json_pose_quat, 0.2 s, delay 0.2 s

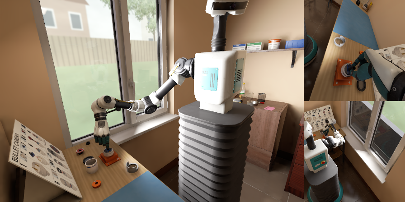R 474 -351 83, 0 -1 -100, 40 92 -1, 2, tips 14 34 124, 16 59 125, 7 44 71, -10 40 63, -21 39 56. Base. Camera 742 326 520, -64 -72 -28, -74 68 -5
{"arm": {"position": [0.474, -0.351, 0.083], "rotation": [0.000, -0.204, -0.979, 0.004], "gripper": 0.002, "thumb": [0.014, 0.034, 0.124], "index": [0.016, 0.059, 0.125], "middle": [0.007, 0.044, 0.071], "ring": [-0.010, 0.040, 0.063], "little": [-0.021, 0.039, 0.056]}, "base": [0.000, 0.000, 0.000]}

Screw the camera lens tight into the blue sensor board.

{"arm": {"position": [0.473, -0.351, 0.083], "rotation": [-0.003, -0.573, -0.820, 0.002], "gripper": 0.000, "thumb": [0.016, 0.047, 0.119], "index": [0.018, 0.047, 0.120], "middle": [0.007, 0.044, 0.067], "ring": [-0.010, 0.040, 0.058], "little": [-0.021, 0.039, 0.053]}}
